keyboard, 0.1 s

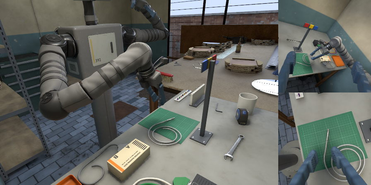R 73 349 664, 31 90 29, 68 0 -73, 30. L 28 -32 1064, 16 33 -93, -87 -40 -29, 124. Camera 495, -2 42 91, 100 5 0

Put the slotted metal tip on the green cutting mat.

-
